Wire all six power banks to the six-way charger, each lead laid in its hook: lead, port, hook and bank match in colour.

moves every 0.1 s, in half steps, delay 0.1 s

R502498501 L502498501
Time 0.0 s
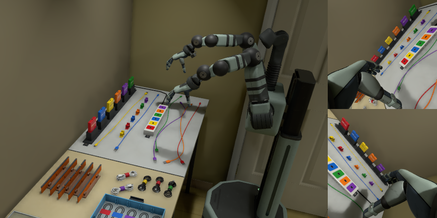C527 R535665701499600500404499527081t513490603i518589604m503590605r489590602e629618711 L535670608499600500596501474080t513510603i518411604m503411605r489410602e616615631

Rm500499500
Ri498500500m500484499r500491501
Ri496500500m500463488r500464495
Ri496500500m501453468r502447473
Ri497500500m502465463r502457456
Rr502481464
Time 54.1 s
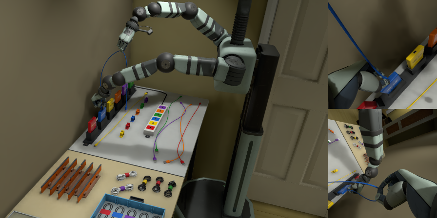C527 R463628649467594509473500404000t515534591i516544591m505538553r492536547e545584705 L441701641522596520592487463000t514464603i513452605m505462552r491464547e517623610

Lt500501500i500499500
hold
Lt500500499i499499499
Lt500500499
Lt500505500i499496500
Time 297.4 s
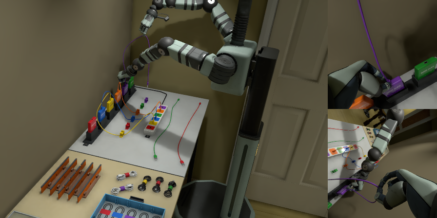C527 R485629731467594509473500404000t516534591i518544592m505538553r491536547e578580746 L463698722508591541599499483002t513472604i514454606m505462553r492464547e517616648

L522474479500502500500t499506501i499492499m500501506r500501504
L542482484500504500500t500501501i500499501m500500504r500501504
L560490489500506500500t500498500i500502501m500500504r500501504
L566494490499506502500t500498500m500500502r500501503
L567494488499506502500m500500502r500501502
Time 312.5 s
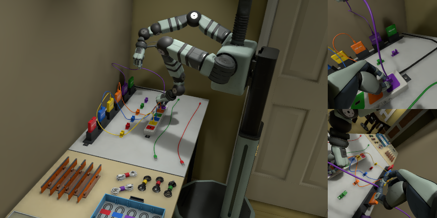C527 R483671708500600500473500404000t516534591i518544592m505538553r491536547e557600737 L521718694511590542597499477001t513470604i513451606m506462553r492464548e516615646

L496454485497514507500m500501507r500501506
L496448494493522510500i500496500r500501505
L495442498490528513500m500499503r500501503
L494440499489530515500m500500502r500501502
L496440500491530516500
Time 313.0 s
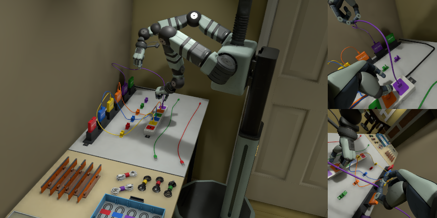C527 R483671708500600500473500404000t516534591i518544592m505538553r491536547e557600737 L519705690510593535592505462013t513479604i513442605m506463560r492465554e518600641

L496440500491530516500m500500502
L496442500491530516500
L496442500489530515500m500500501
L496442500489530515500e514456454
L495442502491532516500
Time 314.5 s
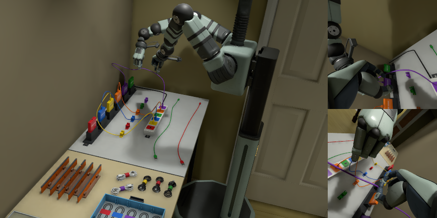C527 R483671708500600500473500404000t516534591i518544592m505538553r491536547e557600737 L507666699482598508523512403014t513479604i513442605m506463562r492466555e530572622

L478500530491528516500
L482514525489528515500
L487524520491528516500
L492524512492522512500
L498520504494516508500
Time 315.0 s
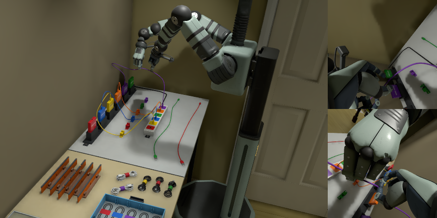C527 R483671708500600500473500404000t516534591i518544592m505538553r491536547e557600737 L501668706470595505495503400014t513479604i513442605m506463562r492466555e529575629

L500512500
L501504498499504502500
hold
L503500499
hold
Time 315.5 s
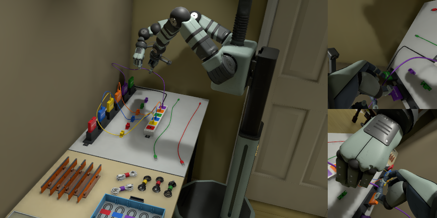C527 R483671708500600500473500404000t516534591i518544592m505538553r491536547e557600737 L500671707466594504486500401014t513479604i513442605m506463562r492466555e528577631

hold
hold
L503498499t500497500i500503500
L502496501t500496500i500504500
Lt500496500i500504500
Lt499496500i500505500
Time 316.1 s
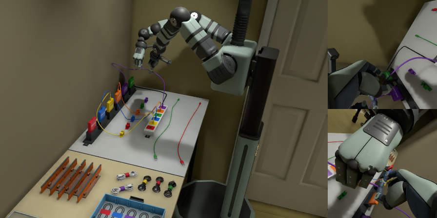C527 R483671708500600500473500404000t516534591i518544592m505538553r491536547e557600737 L500671708466594504487500401009t513476604i513445605m506463562r492466555e528577632

Lt499496500i500505500
L503500499t500496500i501505500
Lt500496500i500505500
Lt500496500i500505500
L503498499t500496500i500505500
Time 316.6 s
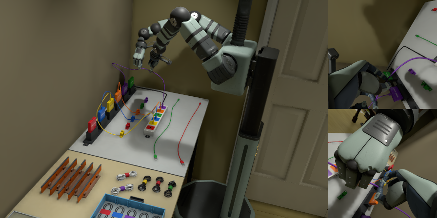C527 R483671708500600500473500404000t516534591i518544592m505538553r491536547e557600737 L500671708466594504487500401000t513471604i513452606m506463562r492466555e528577632

Lt500496500i501505499
Lt500496500i501506499
Lt500495500
Lt500494500
Lt500492499i501506498
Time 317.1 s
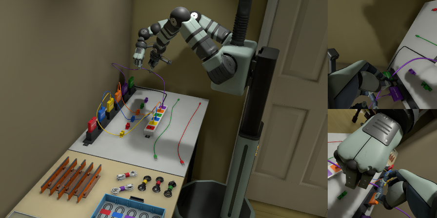C527 R483671708500600500473500404000t516534591i518544592m505538553r491536547e557600737 L500671708466594504487500401000t513468605i514455606m506463562r492466555e528577632

Lt500494499i501505499
Lt501491497i502511497m500500499r500500499
Lt501487495i502515495m500500497r500500497
R508506512 L507504510502502501500t501485494i502517494
R517522536 L516516533502508501500m500500497
R522534554 L524526550500512500500m500500497r500500498
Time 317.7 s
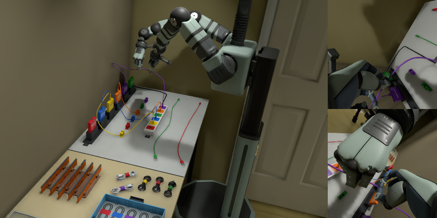C527 R484672709500600500473500404000t516534591i518544592m505538553r491536547e557600738 L501671709466594505486500401000t513467606i514456606m506463560r492466553e528578632

R521536560 L526530555498512499500r500500498
R519536555 L524534548500510500500m500500497r500500498
R517540545 L523538537500508500500r500500498
R513544534500500500500 L517544525500508500500m500500498r500500498
R511550525 L512552516m500500498r500500498
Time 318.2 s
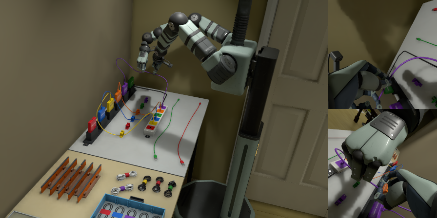C527 R489682723500600500473500404000t516534591i518544592m505538553r491536547e560605745 L506680722467594508477499403000t516468606i519457606m506463555r492466550e528586644

R506558516 L509558509r500499498
R502564510 L506562501m500499498
R501566503 L503566497
R501568498 L504568495r500499499
R502568496 L504566495e476564505
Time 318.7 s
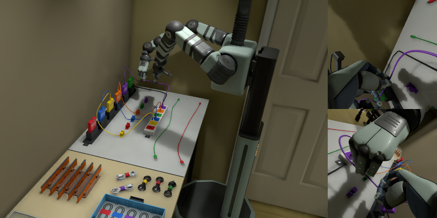C527 R491699728500600500473500404000t516534591i518544592m505538553r491536547e558616746 L507696725467594508475499403000t516468606i519457606m506462553r492465548e525598650

R502568496 L504566495e469570495
R499566497 L504564495
R500562496 L504562495
R502548496 L506548496500502500500
R501524498 L506524496
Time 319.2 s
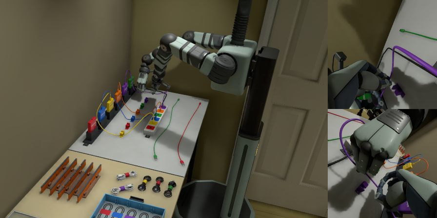C527 R491718728500600500473500404000t516534591i518544592m505538553r491536547e555632743 L507714725467594508475500403000t516468606i519457606m506462553r492464547e520614652

R501506498 L504508495
L504502495
hold
hold
R501510498 L507512499
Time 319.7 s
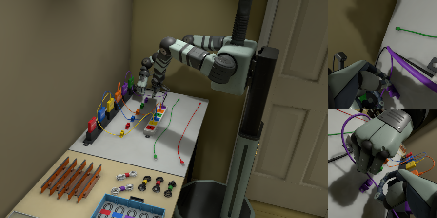C527 R491722728500600500473500404000t516534591i518544592m505538553r491536547e555636742 L507718725466594509474500403000t516468606i519457606m506462553r492464547e520617652

R500522500 L511524500
R500524500 L512528499e499530502
R500518500 L510524498501500498500e494532495
R501516498 L511520496e491532491
R499512497 L510518493e492526494
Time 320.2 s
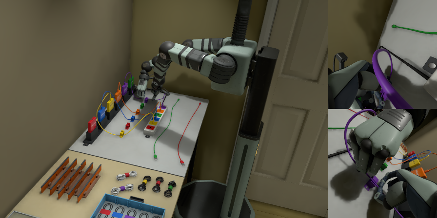C527 R491729729500600500473500404000t517534591i519544592m505538553r491536547e555643740 L507724726466594509474500403000t516468606i519457606m506462553r492464547e520623653

R497508492 L509514491e495516498
R494502489 L506508487e495506496
R496498485 L506504483e494504493
R496494485 L506500481e493500490
R496492489
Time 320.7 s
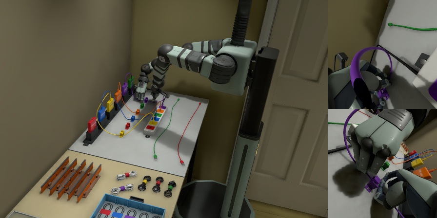C527 R490731726500600500473500404000t517534591i519544592m505538553r491536547e555647737 L507726723466594509474500403000t516468606i519457606m506462553r492464547e518626651

hold
R499492497
hold
hold
R498492499t499507496 Li497513494
R499492502t498500499i498499498m500500502r500500502 L512500499t497493497i496506498m500500502r500500502
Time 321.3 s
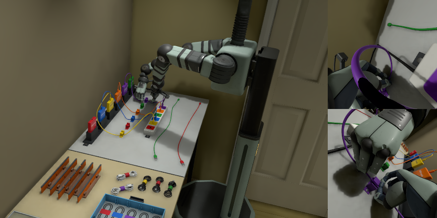C527 R490732726500600500473500404000t517534591i519544592m505538553r491536547e555647737 L506727723466594509474500403000t516468606i519457606m506462553r492464547e518626650

R499492502t497488501i496512500m500500505r500498505 L513500501t496509499i495492500m500500505r500502505
R500492504t496478500i496522500m500499509r500499505 L514500502t496520499i494477501m500501508r500502507
R505496502t497479500i497522500r500499505 L501496503t498522499i496474499m500501507r500501505
R505496502t498488499i497513499r500499504 L501498503t499515499i497481499r500500504
R506498501t500495499m500500502r500499503 Li498492499m500500502
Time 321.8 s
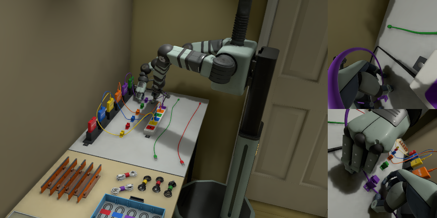C527 R490731727500600500473500404021t513516591i514563592m505536561r491535552e555648737 L508727724467594509474500403020t513484605i514439606m506463560r492466553e519626651

R506498501i499502500 L502498501t500501500
R505498502 L501498503
R507496503 L503498503
R507494503 L503498503i500501500
R505488502 L503494503
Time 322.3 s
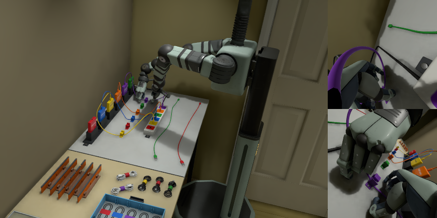C527 R490731728500600500473500404029t513511590i513568592m505536562r492534555e555648737 L508727725467594509474500403029t512490605i512431605m506463562r492466555e519627652

R505478502 L503482503
R505466504 L504470506
R504450502 L505454504
R502434501 L504440500
R502422501 L504428495
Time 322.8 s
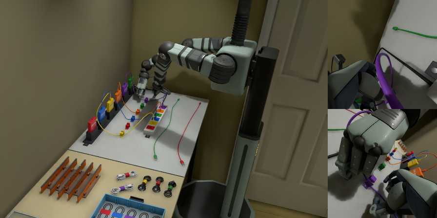C527 R490724730500600500473500404029t513511590i513568592m505536562r492534555e555639741 L509721727467594509474500403029t512489605i512432605m506463562r492466555e520622652

R501418498 L506422496
R504414500 L506418492e499440478
R509414500 L506418487
R514412502 L506416483
R518412504 L505414478
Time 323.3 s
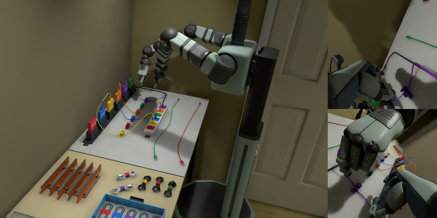C527 R491702731500600500473500404029t513511590i513568592m505536562r492534555e558619746 L510700725467594509474500403029t512489605i512432605m506463562r492466555e520604647

R520412505 L504414476
R521412503 L507414475
R521410503 L505414474
R521418503 L504420476
R513450501 L503452484
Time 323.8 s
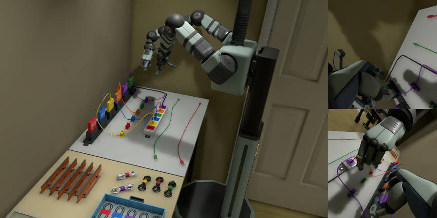C527 R496678732500600500473500404029t513511590i513568592m505536562r492534555e565600749 L511676719467594509474500403029t512489605i512432605m506463562r492466555e524585637

R504482500 L501484494
hold
L500500500
hold
hold
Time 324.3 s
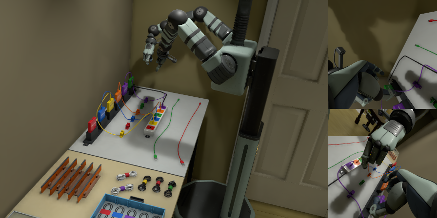C527 R497672733500600500473500404029t513511590i513568592m505536562r492534555e568596749 L511670718467594509474500403029t512489605i512432605m506463562r492466555e526581634

R504498495
R504498495 L503498497
hold
hold
hold
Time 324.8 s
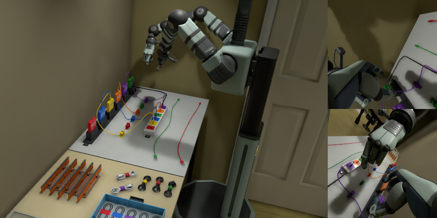C527 R497671733500600500473500404029t513511590i513568592m505536562r492534555e568595749 L512670717467594509474500403029t512489605i512432605m506463562r492466555e526581634

Le512494512
Le532482525
Le544478535
Le546482538
Le547488541
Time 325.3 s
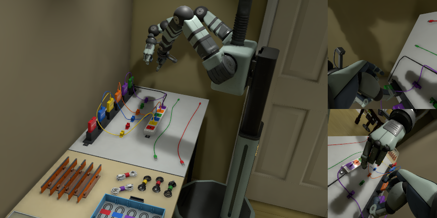C527 R497671732500600500473500404029t513511590i513568592m505536562r492534555e568595749 L512670717467594509474500403029t512489605i512432605m506463562r492466555e532577638

Le538494532
hold
R502498496
hold
hold
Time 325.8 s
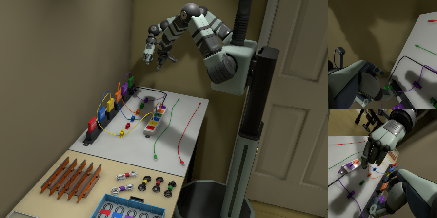C527 R497671733500600500473500404029t513511590i513568592m505536562r492534555e568595749 L512670718467594509474500403029t512489605i512432605m506463562r492466555e540575645

hold
hold
Le478506486
Le466510478
hold
hold
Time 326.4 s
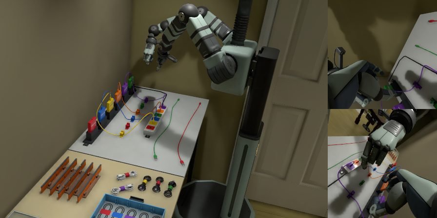C527 R497671733500600500473500404029t513511590i513568592m505536562r492534555e568595750 L512670718467594509474500403029t512489605i512432605m506463562r492466555e537575642

hold
hold
B497503500
B488510500
B476520499
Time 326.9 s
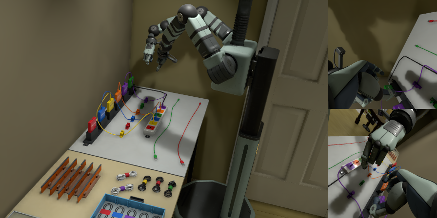C527 R498672732500600500473500404029t513511590i513568592m505536562r492534555e568595749 L512670717467594508474500403029t512489605i512432605m506463562r492466555e537576641

B466529499
B459535499
B457537499
B459535499
B465530499
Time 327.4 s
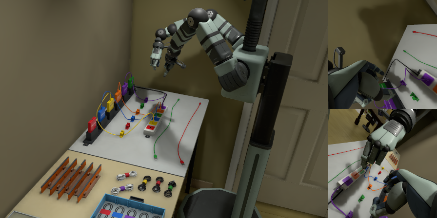C527 R510671710500600500472500404029t513511590i513568592m505536562r492534555e580595727 L524670695467594509474500404029t512489605i512432605m506463562r492466555e548575619

B474522499
B486512500
hold
hold
hold
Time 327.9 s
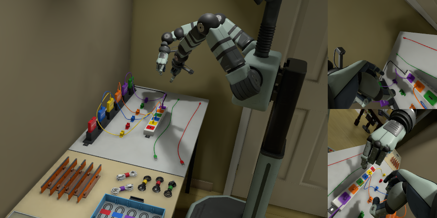C527 R516671696500600500472500404029t513511590i513568592m505536562r492534555e586596713 L531670681467594509473500404029t512489605i512432605m506463562r492466555e555576606

hold
hold
hold
L502498495
hold
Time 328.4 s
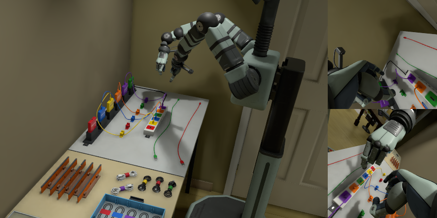C527 R516671697500600500472500404029t513511590i513568592m505536562r492534555e587595714 L531670682467594509473500404029t512489605i512432605m506463562r492466555e555575606

hold
hold
R509502475500516500500t500503500i500497500 L493500473505488494500t500497500i500503500
R512504453500532500500t501507500i501493500 L484500447508474486500t500493500i500507500
R512504444502538501500t501510500i501490500 L478500437509470484500t500490500i500505500
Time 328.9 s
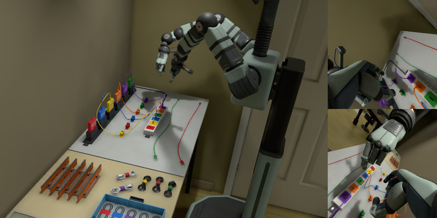C527 R516672696500600500468500405028t513511591i513568592m505536562r492534555e588594714 L530671680469595509477501403028t512489605i512433605m506463562r492466555e554575605

R513506447502538501500t501510500i501489500 L478500437509470484500t500496500i500505500
R511508450500538500500t501507500i501495500 L478502442509470484500t500496500i500505500
R510508452500536500500t501504500i501495500 L477502444509470484500t501496499i501506499
R513508451500536500500t500504500i500496500 L477502444509470484500t501484496i502516496m500500498r500500498
R514506449500538500500t500498499i501494498m500500499 L478502442509470484500t500499500i500501500m499500501r500501500
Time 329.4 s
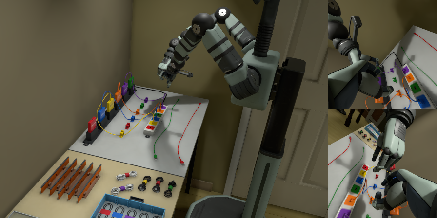C527 R519674682500600500437500423010t514523591i515556592m505536562r492534555e592586712 L523671664481598510506512401015t513480605i513442605m506463562r492466555e548574591

R513508447500538500500t500496500i500499500m500501500 L479502440508470486500t500494499i500506499m499500500r500500499
R512508448500536500500t500499500m500501500 L479502440508470486500t499507502i499493502m500500501r500500501
R511508450500536500500t500502500i500498500m500500501 L479504440507470484500
R511508450500538500500t501510496i502490495m500500498r500501498 L480504443507470484500
R511508450500538500500t500502500i500501500m500499500r500500501 L480504443509470484500t500502500
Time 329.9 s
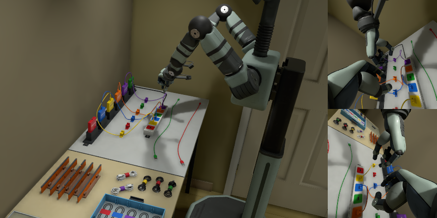C527 R522677668500600500414500450009t514523591i515553592m505537562r492534555e590582706 L517672648492599515536517408010t512477604i513445605m505463562r492466555e544574577

R513510451500536500500t500500501r500500501 L480502443509472484500
R514516454500534500500i499506503m500500501e473500453 L480502443509472484500
R512522459500530500500 L478502442508470486500
R508530467500526500500 L480504443508470486500
R508538473500522500500 L480504443507470484500
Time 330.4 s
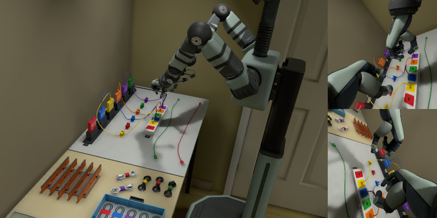C527 R525681656500600500402500480006t515526591i515553592m505536562r492534556e584580693 L511673633501597523563517424013t512479604i513443605m506463562r492466555e542576562

R506550481500516500500 L479502445507470484500
R506558487500512500500 L481502445509470484500
R505566494 L481502445509470484500
R503572497500502500500 L481504443509470484500
R503576499500502500500 L481504443508470486500
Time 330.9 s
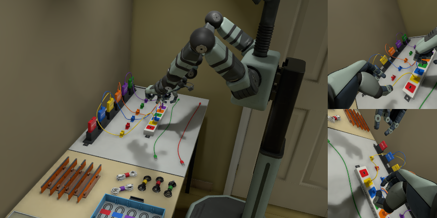C527 R526695650500600500400500494007t515526591i515553592m505537562r492534556e574589684 L505674617509594533584511446013t512479604i513443605m506463562r492466555e544578549

R504578500 L481502445507472485500
R504574502 L480502447507474485500e511512461
R504566502 L484502451506474487500
R502542501 L492500470506482492500
R502518501 L499500488
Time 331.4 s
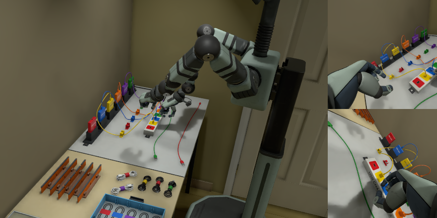C527 R526716650501600500400501495007t515526591i515553592m505537562r492534556e567606681 L499675602511590542596501471013t512479604i513443605m506463562r492466555e548581538

R504506502 L502498496500498500500
hold
hold
hold
hold
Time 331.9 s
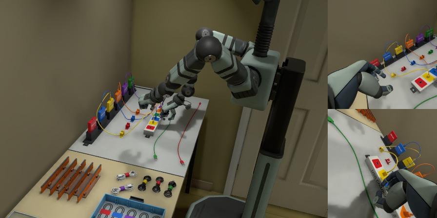C527 R526719650500600500400500495007t515526591i515553592m505537562r492534556e566609681 L498675600511589544597500475013t512479604i513443605m506463562r492466555e548581536

R502498501
R500498504 L502500505
hold
hold
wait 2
R505510502500516500500
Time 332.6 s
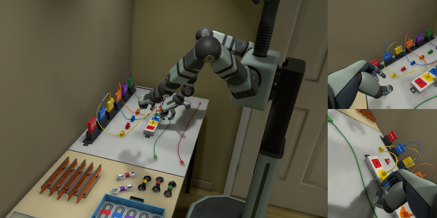C527 R526719651500600500400500495007t515526591i515553592m505537562r492534556e566609681 L498676601511589544597500475013t512479604i513443605m506463562r492466555e548581537

R509522504500530500500
R512524503500536500500e490540487 L502498501
R512522503500536500500e492546494
R511524505502536501500e494552495
R511524505502532501500e494552493
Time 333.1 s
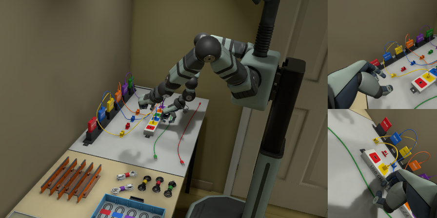C527 R527724651501600500402501520007t515526591i515553592m505537562r492534556e564616679 L498676601511589544597500475013t512479604i513443605m506463562r492466555e548581537

R507528503500520500500
R504530502500510500500e499538497
R502524501e499534508
R502518501e502528510
hold
